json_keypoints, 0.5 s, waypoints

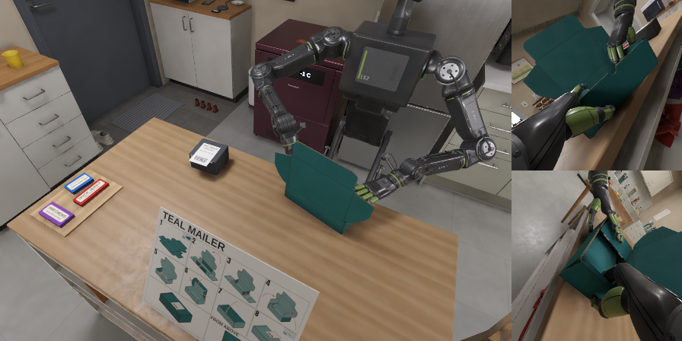R 513 -122 879, 22 -3 -98, 24 97 2, 6, tips 16 43 122, 21 63 124, 4 65 123, -13 65 121, -27 76 109. L 485 113 855, 37 -28 -89, -71 53 -47, 77, tips 58 -59 110, 27 -146 93, 4 -155 100, -17 -147 95, -42 -123 84. Base. Camera 1264 99 1702, -62 -33 -71, -50 87 3
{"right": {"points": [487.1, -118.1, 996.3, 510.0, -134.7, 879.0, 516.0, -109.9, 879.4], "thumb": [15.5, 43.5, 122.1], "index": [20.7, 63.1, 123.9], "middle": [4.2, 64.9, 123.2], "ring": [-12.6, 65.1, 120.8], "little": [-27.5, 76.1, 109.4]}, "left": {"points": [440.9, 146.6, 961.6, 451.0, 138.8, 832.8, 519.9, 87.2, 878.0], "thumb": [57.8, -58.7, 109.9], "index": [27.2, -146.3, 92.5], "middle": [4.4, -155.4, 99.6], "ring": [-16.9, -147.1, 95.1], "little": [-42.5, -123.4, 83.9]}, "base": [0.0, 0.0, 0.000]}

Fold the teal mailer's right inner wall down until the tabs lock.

{"right": {"points": [450.3, -109.7, 978.8, 515.3, -128.6, 879.2, 519.5, -109.1, 880.2], "thumb": [16.4, 53.0, 118.7], "index": [20.7, 57.3, 122.7], "middle": [4.1, 63.8, 122.9], "ring": [-12.5, 64.3, 120.5], "little": [-27.4, 75.9, 109.4]}, "left": {"points": [441.3, 145.2, 957.4, 450.1, 137.0, 829.3, 517.0, 87.2, 870.9], "thumb": [56.7, -60.0, 109.6], "index": [27.2, -143.0, 96.6], "middle": [4.4, -153.2, 101.7], "ring": [-21.3, -137.2, 104.7], "little": [-30.6, -118.3, 91.1]}, "base": [0.0, 0.1, 0.000]}
